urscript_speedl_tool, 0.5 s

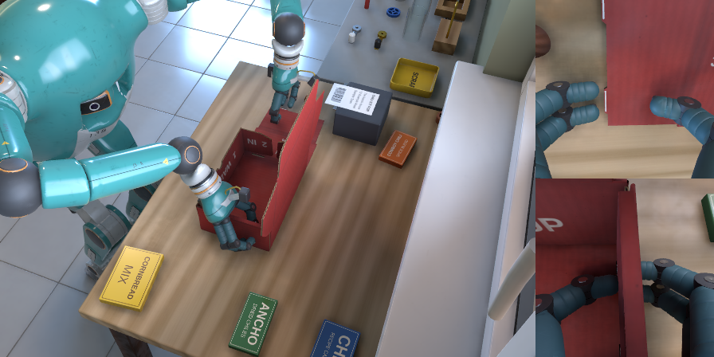R -33 983 628, 54 79 -31, -36 -11 -92, 4, tips 0 -12 127, 12 10 131, -12 8 130. L 36 993 1011, -5 99 -11, -36 -11 -93, 44, tips 0 31 129, 12 -30 130, -12 -30 130. Base. Camera 1000, 0 78 63, 100 0 0

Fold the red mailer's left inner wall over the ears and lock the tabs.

speedl(in_tool([0.000, 0.000, 0.000, 0.00, 0.00, 0.00]), a=5) # right
rq_move(255) # right
set_thumb([0.000, 0.000, 0.000]) # right
set_index([0.000, 0.000, 0.000]) # right
set_middle([0.000, 0.000, 0.000]) # right
speedl(in_tool([0.001, -0.001, 0.007, 0.00, 0.00, 0.00]), a=5) # left
rq_move(166) # left
set_thumb([0.000, 0.000, 0.000]) # left
set_index([0.000, 0.000, 0.000]) # left
set_middle([0.000, 0.000, 0.000]) # left
set_base([0.000, 0.000, 0.000])
